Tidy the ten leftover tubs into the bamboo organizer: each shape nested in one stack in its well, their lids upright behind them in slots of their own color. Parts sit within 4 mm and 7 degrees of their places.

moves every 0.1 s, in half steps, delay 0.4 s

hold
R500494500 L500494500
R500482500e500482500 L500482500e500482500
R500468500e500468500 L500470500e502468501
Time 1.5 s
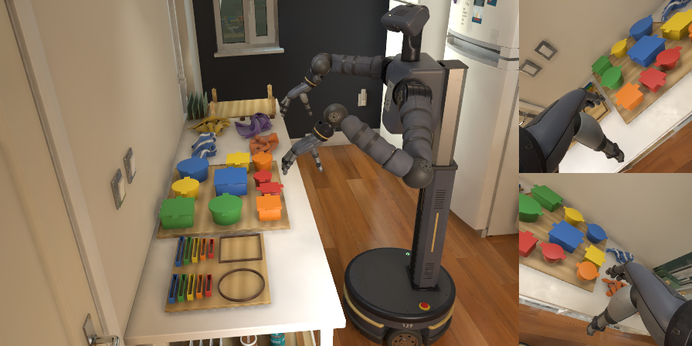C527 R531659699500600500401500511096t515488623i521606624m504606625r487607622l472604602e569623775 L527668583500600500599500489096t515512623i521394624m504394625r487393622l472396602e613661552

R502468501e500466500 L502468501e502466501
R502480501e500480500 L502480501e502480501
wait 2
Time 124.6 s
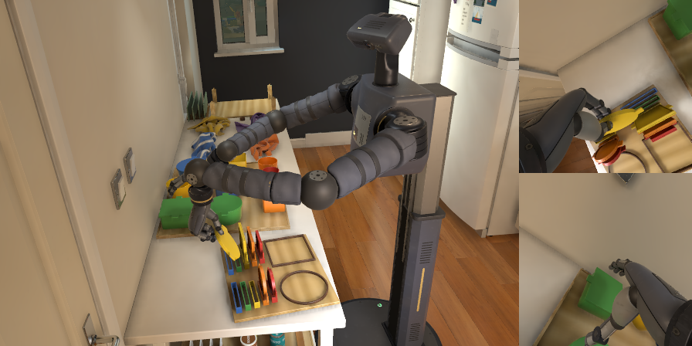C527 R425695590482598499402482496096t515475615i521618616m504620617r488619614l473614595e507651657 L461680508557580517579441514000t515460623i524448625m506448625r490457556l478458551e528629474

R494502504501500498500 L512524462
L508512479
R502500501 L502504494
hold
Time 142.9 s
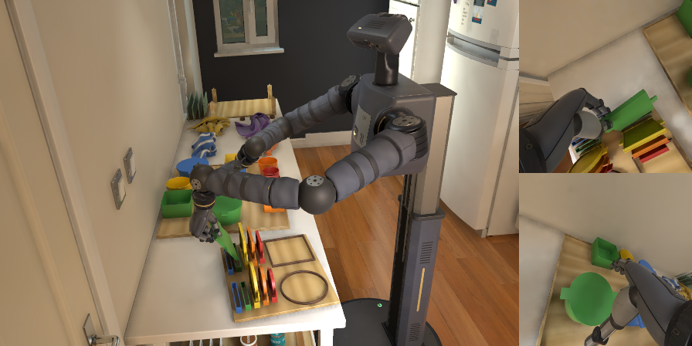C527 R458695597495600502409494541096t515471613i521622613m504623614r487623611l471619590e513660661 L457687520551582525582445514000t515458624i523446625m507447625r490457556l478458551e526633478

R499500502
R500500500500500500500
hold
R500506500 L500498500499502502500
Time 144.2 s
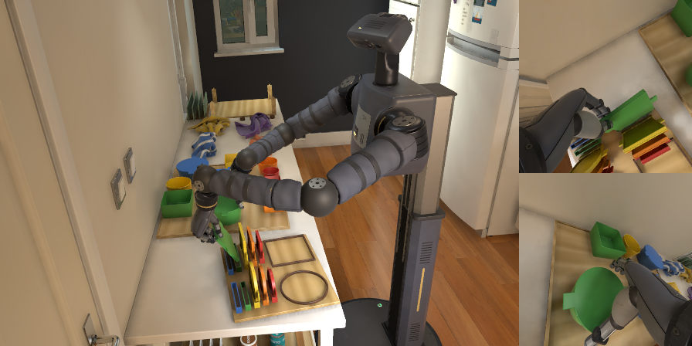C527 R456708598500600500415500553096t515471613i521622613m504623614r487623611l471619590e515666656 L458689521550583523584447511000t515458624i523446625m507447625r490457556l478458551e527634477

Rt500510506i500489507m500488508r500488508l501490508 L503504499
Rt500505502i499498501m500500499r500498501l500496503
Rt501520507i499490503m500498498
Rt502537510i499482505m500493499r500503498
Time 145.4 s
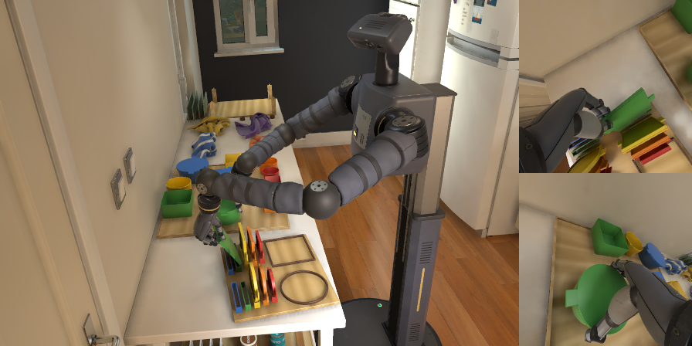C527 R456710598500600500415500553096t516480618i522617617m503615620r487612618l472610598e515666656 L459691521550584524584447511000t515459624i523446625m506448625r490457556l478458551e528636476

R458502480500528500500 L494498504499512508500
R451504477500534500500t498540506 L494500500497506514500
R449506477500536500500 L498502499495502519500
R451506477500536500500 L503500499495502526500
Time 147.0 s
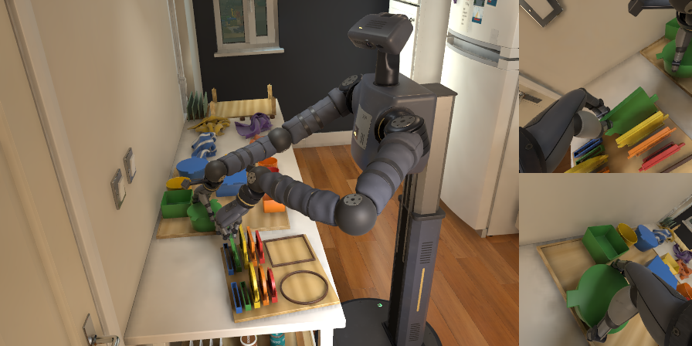C527 R437709588500600492449507586096t514482619i521618617m503616620r487613618l472608599e508658626 L468690522503599511599496511000t515458624i523446625m506448625r490457556l478458551e546637459

R499454502496500499500 L499504515481500493500
R500456500 L498504516484498496500
R502472501 L499504515i496519490m497523483
Rt498535506i498471508r501492502 L499506508498500499500
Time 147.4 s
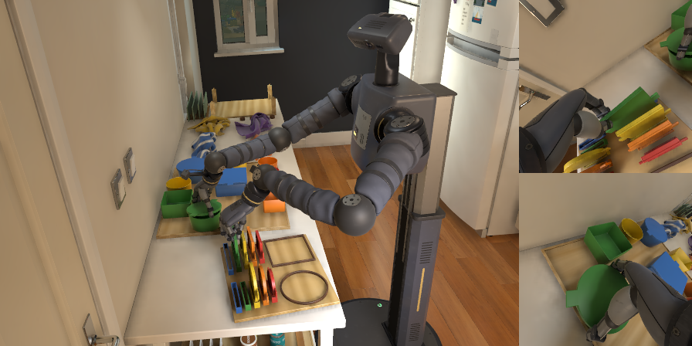C527 R437706588500598479449518584096t515481619i521617617m503615620r487613618l472608599e508660633 L471690521504600502599496515000t515458624i523446625m507447625r490457556l478458551e544637460

L501506503504500500500
L500504500508500501500
hold
Rt497535506r502494502
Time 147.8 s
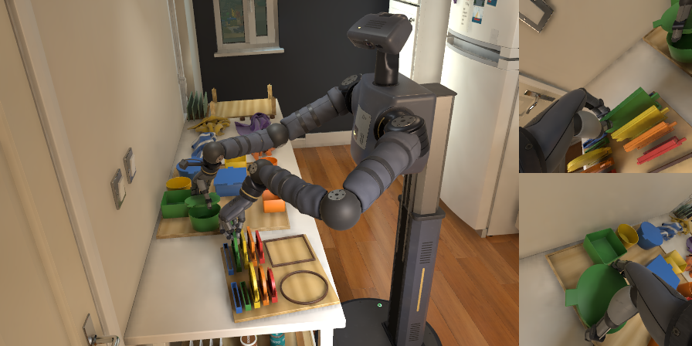C527 R437698588501597478449520584096t517481619i521617617m504615620r487612619l472608599e507657634 L470691524506599492599495516000t515458624i523447625m507447625r490457556l478458551e538636465

L502500501
hold
Rt496535506r501493502
hold
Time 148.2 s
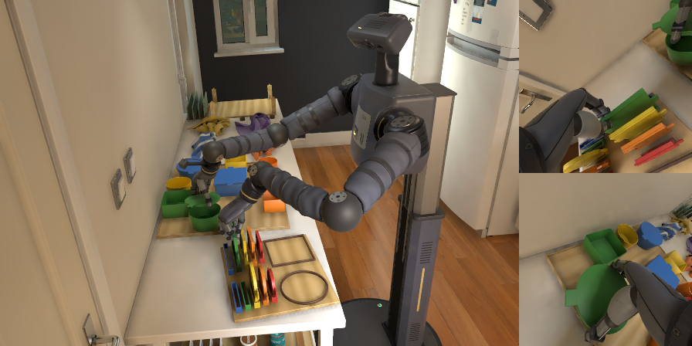C527 R437698588501597478449520584096t517480619i521617617m504614620r487612619l472608599e507657634 L470692525506600495599495515000t515458624i523447625m507448625r490457556l478458551e539637465

R503498499
R510492497500490504500 L502502501501502498500
R519484494498480510500 L502504501501502496500
R527476491499474515500 L502506501502500494500
R531472490498470516500t496534506r502493502 L500506500502500494500
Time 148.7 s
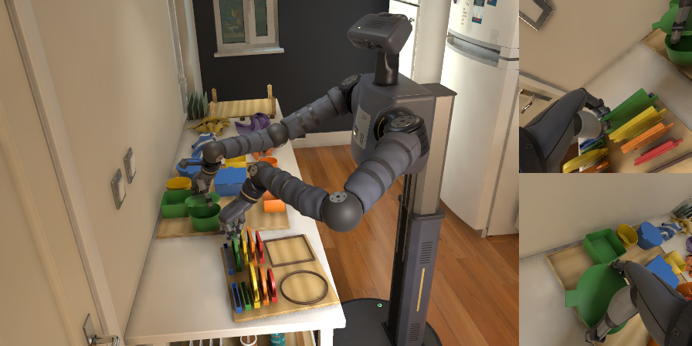C527 R437698588501597478449520584096t515480619i522617617m504614620r487612619l472608599e507657634 L470692525506600495599495515000t515458624i523447625m507448625r490457556l478458551e539637465

R534472489498466516500 L500504500
R535472487498466516500 L500502500501500498500t502468484i497514494m498518489
R535472487498466516500 L500502500t500488496i499505498m499507497
R536472490500466517500 Lt500501500i500499500m500499500
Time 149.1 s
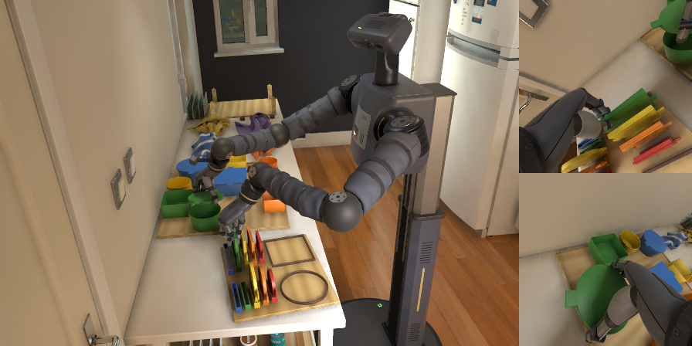C527 R441694586497597477435515575096t515480619i522617617m504614620r487612619l472608599e508659640 L470693525509600497599491514000t515459624i523447625m507448625r490457556l478458551e539637465

R536472490500466517500 L498500499t500502500i500498500m500498500
R532472488498466516500e509496544 Lt500502499i500497500m500497500
R532472488498466516500 L497500501t500503499i500496500m500496500
R534472489498466516500t498534506 L497500501t500507499i500493500m500493500r500502503l501502502
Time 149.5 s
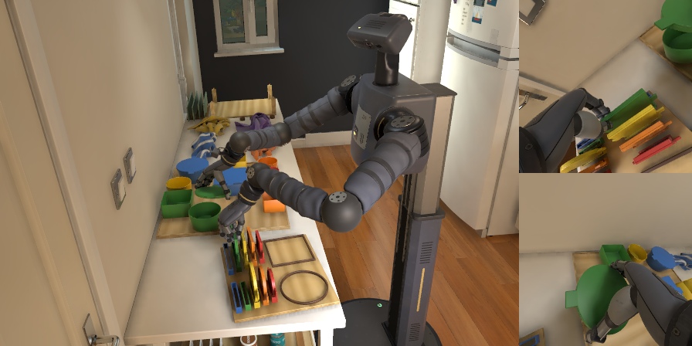C527 R449688583490596474417506555096t514480619i522616617m504614620r488612619l472608599e511662650 L470694525510599497598490514000t515460625i523446625m506448625r490457556l478458551e539638465

R534472489498466516500 Lt500506500i501495500m500495500r500501503l501503504
R534472489498466516500 L500498500t500503500i501498500r500502507l500502504
R534472489498464516500 L500494500r500500504l500501503
R534472489498466516500 L501490498r500501503
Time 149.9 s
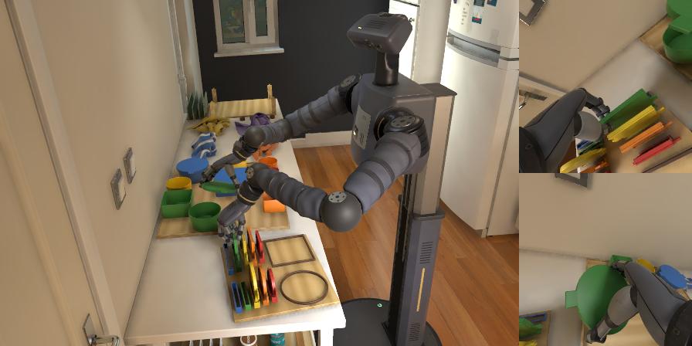C527 R456682581485594471405495532096t514479619i522616617m504614620r488612619l472608599e513662659 L470694525511599497598490514005t515463624i523442625m506443625r490457556l478458551e539638465

R531472490498466516500t499534506m501483503r501492503 L501482498r500500502l500500502
R532472488498466516500e509484538 L500472500
R534472489498466516500 L499454502r500500502
R534472489500466517500 L499440504501496496500t500505500i500495500m500494500r500500502l501500502e492470499
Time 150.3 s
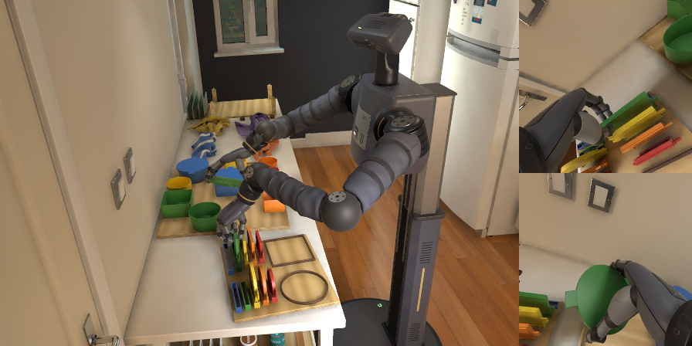C527 R463676578481592465402482506096t514480619i522616617m504614620r488612619l472608599e516661668 L470693525510599497598490514013t515467624i524439625m506439625r490459562l478461555e538638465

R533472491499466515500t499534506i497471507r501491503 L497444509509488488500t500508500i500491500m500491500e485470507
R529474491499468515500 L493454514516480480500r500501501
R522480493498476512500 L491462518517478477500r500501501l500500501
R515488495499484508500 L490466520517476477500
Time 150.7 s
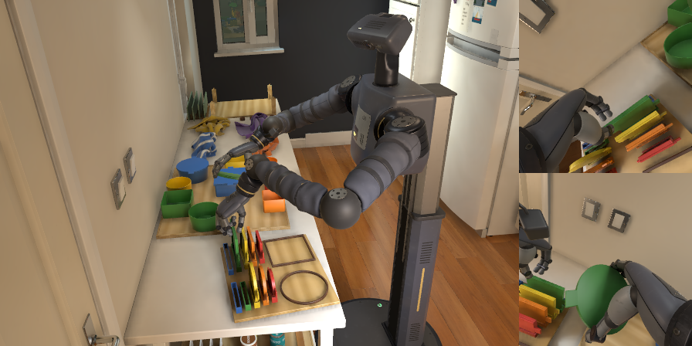C527 R470670576480589459406470481096t515480619i522616617m504614620r487612619l472608599e519658676 L470685525511599497598490515013t515467624i524439625m506439625r490459564l478460557e538635465

R510494497499492504500 L491470518517476477500
L491470518517476477500
Rt496534506m502484503r502491503 L492468516517476477500
L491470518519476477500
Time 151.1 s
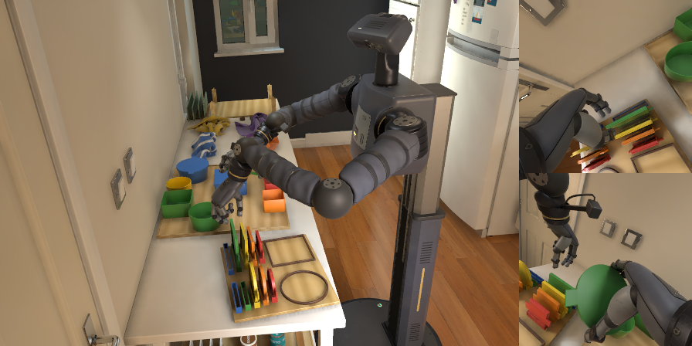C527 R476665574480587455416461463096t517479619i521616617m503614621r487611619l472608599e521655681 L469675529524596511593474527029t515475624i524431625m506431625r490460566l479461559e534630468

L491470518519476477500
Rt495534506i499472508r502494502 L494470517517476477500
L494470517517476477500
R500498500 L493470519517476477500
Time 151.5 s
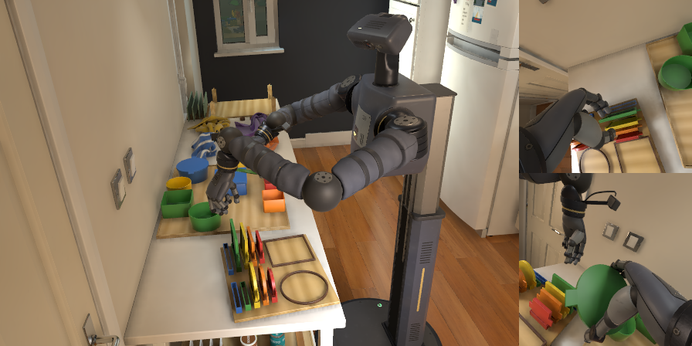C527 R477664573480586454417460461096t517479619i521616617m504614621r487611620l472608599e521655682 L467668533537588529580454538030t515475624i524430625m506430625r490460566l478461559e529628473

L494470517517476477500
L494470517519476477500
L494472517519476477500
L495472519517476477500
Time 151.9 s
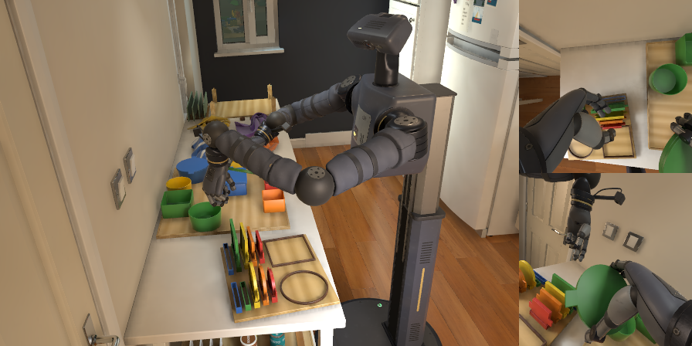C527 R477664573480586454417460461096t516479619i522616618m504614621r488611620l472608599e521655682 L466661538544576548563435543030t515475624i524430625m506430625r490460566l478461559e525627478

L495472519517476477500
L497472520517476478500
L505484532516478480500e498504506
Ri497470507 L514496544513484483500
